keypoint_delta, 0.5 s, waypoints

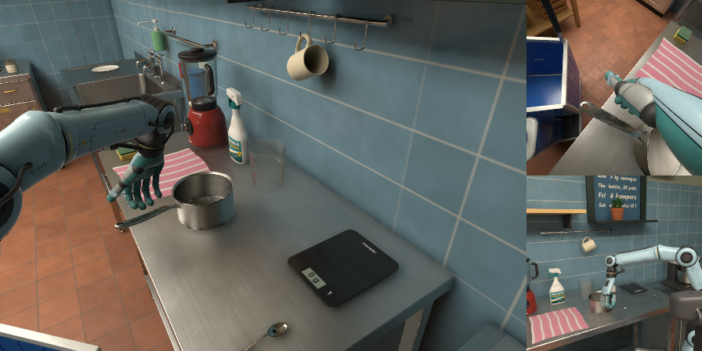R -329 524 718, 11 89 -44, -64 41 65, 0, tips 77 114 95, 28 96 125, 5 100 132, -16 94 125, -37 82 108. Camera 623, -2 51 86, 100 4 0

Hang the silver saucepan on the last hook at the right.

R520549475t500500500i500501500m500500500r500500500l500500500
